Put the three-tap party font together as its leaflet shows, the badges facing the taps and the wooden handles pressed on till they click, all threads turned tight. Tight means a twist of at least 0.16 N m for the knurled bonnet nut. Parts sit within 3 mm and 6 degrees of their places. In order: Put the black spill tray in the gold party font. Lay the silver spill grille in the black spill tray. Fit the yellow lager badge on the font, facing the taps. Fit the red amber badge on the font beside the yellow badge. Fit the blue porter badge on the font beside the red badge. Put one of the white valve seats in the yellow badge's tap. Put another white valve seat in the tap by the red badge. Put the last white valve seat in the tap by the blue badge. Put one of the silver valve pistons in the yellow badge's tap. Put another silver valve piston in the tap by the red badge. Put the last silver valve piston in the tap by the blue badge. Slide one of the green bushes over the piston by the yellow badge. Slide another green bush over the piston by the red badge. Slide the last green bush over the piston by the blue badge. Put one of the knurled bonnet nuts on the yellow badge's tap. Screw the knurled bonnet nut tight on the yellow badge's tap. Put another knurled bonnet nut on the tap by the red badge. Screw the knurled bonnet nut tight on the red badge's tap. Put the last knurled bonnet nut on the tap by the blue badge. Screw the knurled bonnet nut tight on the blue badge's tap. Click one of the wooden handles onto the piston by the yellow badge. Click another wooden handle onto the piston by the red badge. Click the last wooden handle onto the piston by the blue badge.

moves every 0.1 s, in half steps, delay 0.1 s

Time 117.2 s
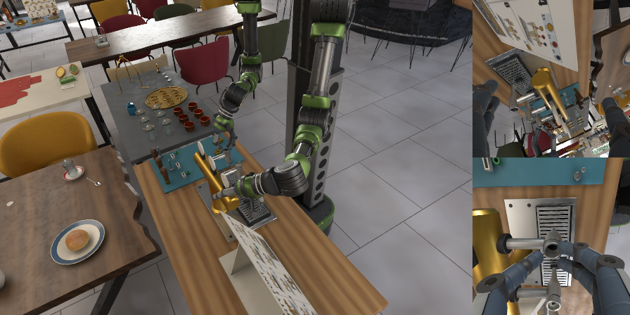C541 R469702494498600494584505554018t500481647i512517647m488516647e503664590 L484681401463584540407465489126t500575646i512426647m488426647e552653461

hold
hold
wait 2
R508490494
R518482479
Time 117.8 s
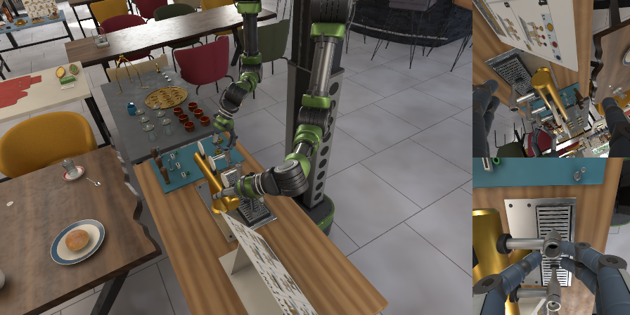C541 R469702494498600494584505554021t500480646i512518647m488518647e503664590 L484681401463584540407465489126t500575646i512426647m488426647e552653461

R537478454
R555482433
R568490415
R572500413
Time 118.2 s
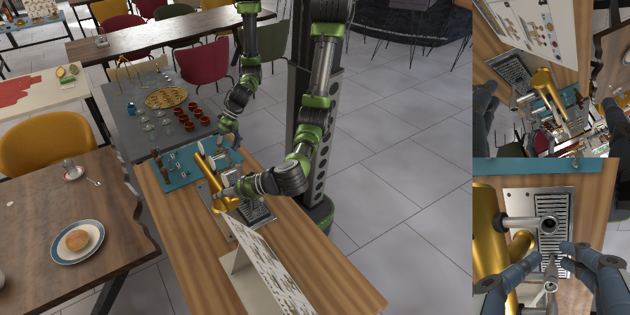C541 R475699486498600494584505554021t500480646i512518647m488518647e503664584 L484681402463584540407465489126t500575646i512426647m488426647e552653461

R562510425
R546516446
R527520470
R512518489
